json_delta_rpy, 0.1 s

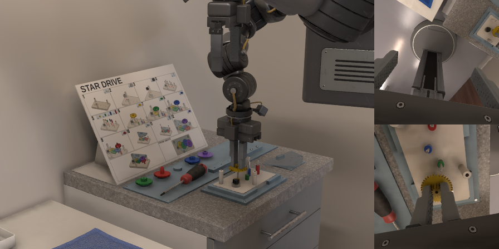R 360 -224 69, 0 0 -100, -96 29 0, 13. L 315 38 394, 0 0 -100, 0 -100 0, 110. Camera -27 1119 593, 35 -89 -29, -93 -37 0

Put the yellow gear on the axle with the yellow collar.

{"right": {"position": {"x": -0.4, "y": 0.7, "z": -6.4}, "grip": 0.00}}
